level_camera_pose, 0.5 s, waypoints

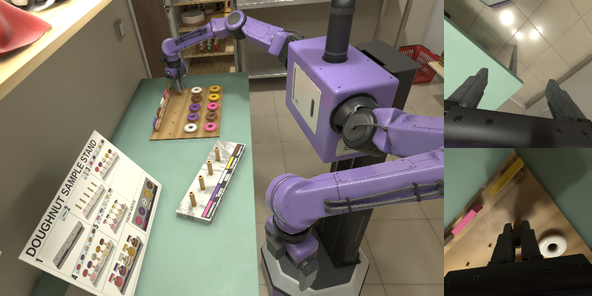R -287 731 1335, 0 100 0, 57 0 82, 15. L 81 609 321, 0 100 0, 51 0 -86, 94. Base. Camera 780, -6 65 76, 100 10 0
R428683584500600500557500582015 L520652330500600500551500414094 B500500500

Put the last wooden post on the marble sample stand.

R438671564500600500524500597009
